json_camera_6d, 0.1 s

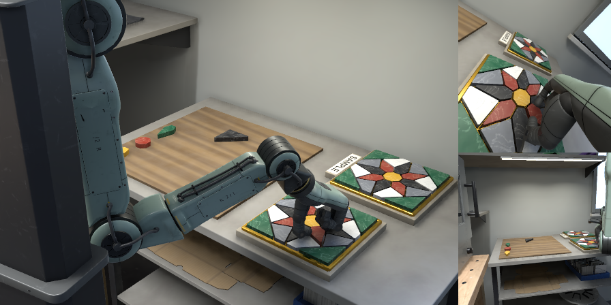R 196 181 1345, 0 88 47, 90 -20 39, 15, tips 23 32 130, 23 78 131, 8 54 76, -14 51 68. Base. Camera 821, 1 -88 -47
{"arm": {"position": [0.196, 0.181, 1.345], "rotation": [-0.440, -0.423, 0.792, 0.898, -0.203, 0.390], "gripper": 0.015, "thumb": [0.023, 0.032, 0.130], "index": [0.023, 0.078, 0.131], "middle": [0.008, 0.054, 0.076], "ring": [-0.014, 0.051, 0.068]}, "base": [0.000, 0.000, 0.000]}

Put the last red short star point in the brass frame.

{"arm": {"position": [0.195, 0.182, 1.345], "rotation": [-0.439, -0.425, 0.792, 0.899, -0.202, 0.389], "gripper": 0.000, "thumb": [0.022, 0.036, 0.128], "index": [0.024, 0.073, 0.129], "middle": [0.008, 0.054, 0.077], "ring": [-0.014, 0.051, 0.068]}, "base": [0.000, 0.000, 0.000]}
